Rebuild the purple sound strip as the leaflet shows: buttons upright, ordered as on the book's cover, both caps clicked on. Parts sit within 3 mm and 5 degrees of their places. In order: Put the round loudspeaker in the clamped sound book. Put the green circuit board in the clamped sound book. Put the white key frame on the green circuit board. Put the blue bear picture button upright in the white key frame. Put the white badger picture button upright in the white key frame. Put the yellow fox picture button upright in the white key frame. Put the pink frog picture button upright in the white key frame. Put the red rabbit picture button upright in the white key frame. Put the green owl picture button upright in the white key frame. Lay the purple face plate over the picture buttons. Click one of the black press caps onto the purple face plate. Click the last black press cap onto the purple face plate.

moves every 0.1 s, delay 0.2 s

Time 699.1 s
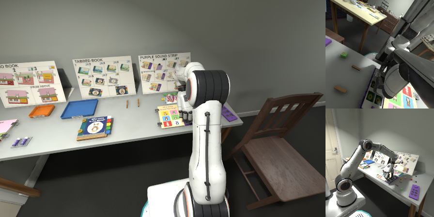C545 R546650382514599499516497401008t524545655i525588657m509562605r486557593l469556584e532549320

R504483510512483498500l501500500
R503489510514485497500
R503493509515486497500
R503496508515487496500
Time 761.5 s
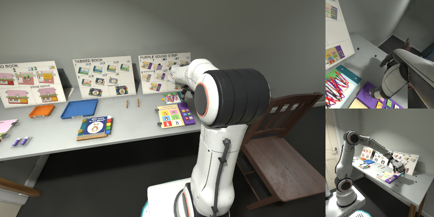C545 R549635416501598520594492534063t522510677i522626678m509562606r486557594l469555584e531535292

R506500508512495497500t500509485i500488484
R505500508511496497500i502489481
R505501508511496496500t500503491i502490488
R505501507510496496500t502507492i502490495
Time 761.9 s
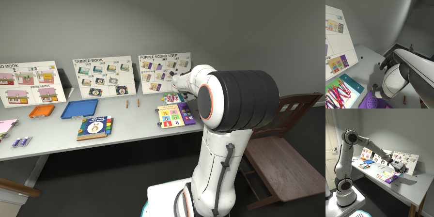C545 R553635423504591541589479540037t522526668i522606668m509562606r486557594l469555584e532534290

R505501507509496496500t502512493i501490499
R505500508509497496500t502511496i501495500
R505501508509497495500i501495500
R505500509508496495500t500503500i500495500
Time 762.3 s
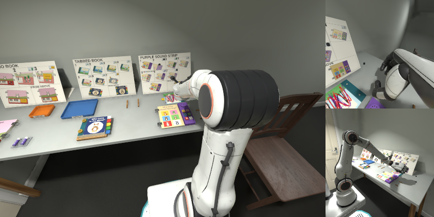C545 R555635427505585552586469541024t523533657i524594657m509562606r486557594l469555584e532534291

R506501511507495494500t500501500i500496500
R510500517505493493500t500502500
R513500524503491491500t500503500
R515500528502490489500t500504500
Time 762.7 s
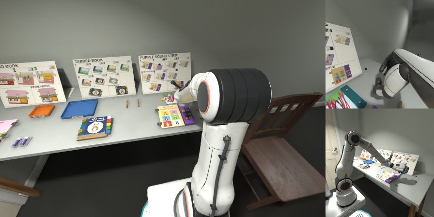C545 R557635433508577563579457543012t524542655i525587657m509562606r486557594l469555584e532536296

R515500530501489488500t500501499i500497499m500500499
R516499531496489489500t501503498i501495498m500500497r500500497l501501498
R515498529492489491500t500500499i500499500m500500501r500500501l501500500
R513497524490491494500t500503499i500498499m500500499r500500499l501500499
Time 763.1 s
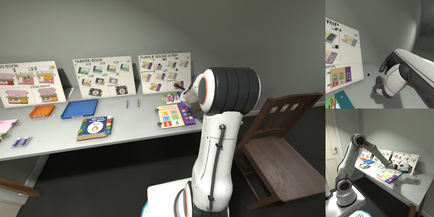C545 R563635445510575565564445553008t524545655i525587657m509562605r486557594l469555584e536540305

R510497518489494496500t500500501i500502501m500500502r500500502l500500501
R507497513490496498500r500500501l500500501
R505497510492496499500
R503498507493497499500t500500501
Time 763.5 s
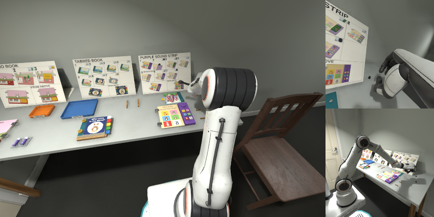C545 R568636455510583555551449569005t525547653i525585656m509561604r486557593l470556584e539543310

R502498506495498500500
R502498505496498500500
R502499504496498500500
R502498503497499500500
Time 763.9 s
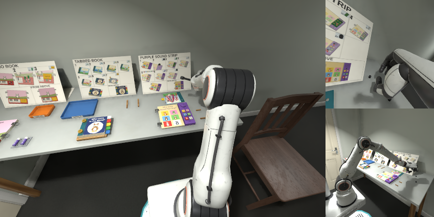C545 R570636459508589545547457577006t525547655i526586657m509561605r486557594l470556585e541544312

R501498503497499500500
R501499503497499499500
R501499503498498499500
R501499502498498500500
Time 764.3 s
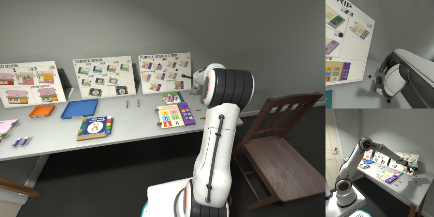C545 R571636460507591541546461580006t525547655i526586657m509561605r486557594l470556585e542545314

R502499502498499500500
R501499502498499500500
R501499502497499500500
R502498503
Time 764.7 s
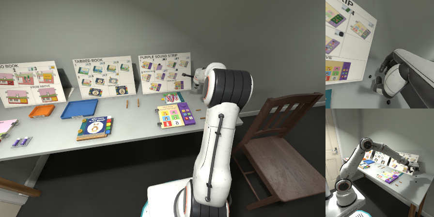C545 R571636461507593537543464583006t525547655i526586657m509561605r486557594l470556585e542547315

R502500502498499500500
R502500502497499500500
R502499503497499500500
R502500503497499500500
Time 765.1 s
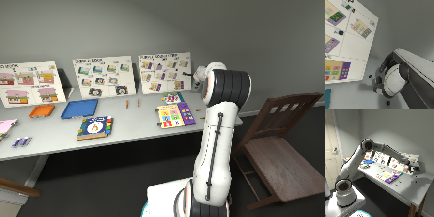C545 R572637462506594534542467584006t525547655i526586657m509561605r486557594l470556585e543548317

R502500503497498500500
R502500504496498500500
R502501504496498500500
R503501505495498500500
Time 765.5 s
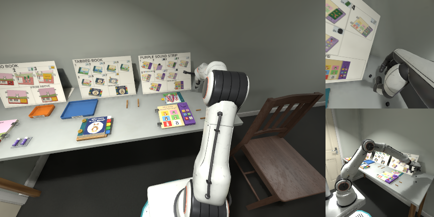C545 R573637464506596529541471587006t525547655i526586657m509561605r486557594l470556585e544550319

R504501506494497501500
R504503508494497501500
R504505509493496501500
R504507510492495501500
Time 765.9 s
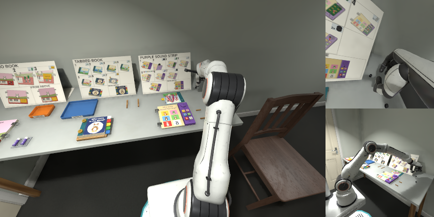C545 R574639466504598521538479590006t525547655i526586657m509561605r486557594l470556585e545553323

R505510511492494501500
R505517512492493501500
R505522511492493501500
R504524508494493501500
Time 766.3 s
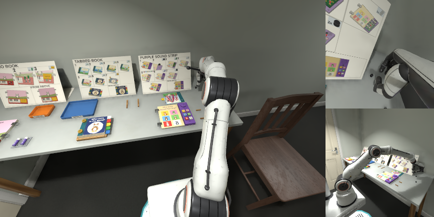C545 R575642470502600509531491594006t525547655i526586657m509561605r486557594l470556585e548562332

R502520504498494501500
R501511500
hold
hold
